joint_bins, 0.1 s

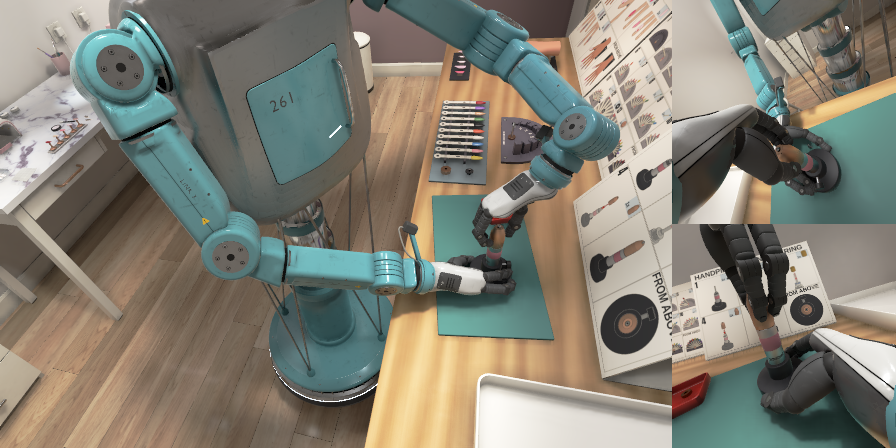R joints 25 4 -61 59 39 2 49, 439 127 21, 1 86 -51, 99 4 10, 67, tips 17 14 125, 22 91 128, 6 101 126. L joints 58 27 -64 70 96 -83 -88, 450 130 125, 0 0 -100, 50 86 0, 27, tips 15 -26 124, 24 -68 125, 7 -67 125. Torso joints 403. Base. Camera 663 -383 719, -56 42 -71, 70 70 -14

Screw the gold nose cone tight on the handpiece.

128 128 128 128 128 128 128 139 128 128 128 128 128 128 128 128 128 128 128 128 128 128 128 128 85 128 128 128 128 128 128 128 128 128 128 128 128 128
